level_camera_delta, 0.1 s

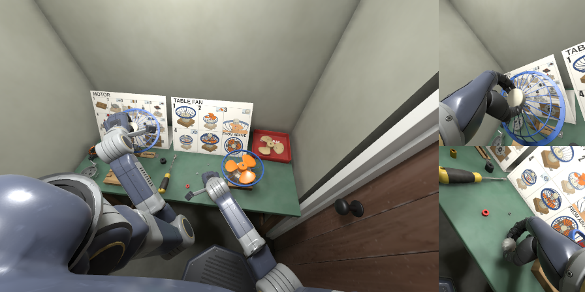R -54 723 322, 0 100 0, -31 0 95, 30, tips 15 23 125, 24 67 126, 6 68 125, -10 40 66, -21 39 59. L -358 450 455, -20 84 50, 42 54 -73, 38, tips 17 -20 124, 23 -74 125, 6 -71 126, -10 -43 56, -22 -42 51. Base. Camera 740, 0 78 63, 100 0 0

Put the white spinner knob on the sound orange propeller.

R500500500500500500482t502522494i499490497m500493497r500500497l500500497 L500500500500500500485t502457483i498524493m500520493r500500500l501500500
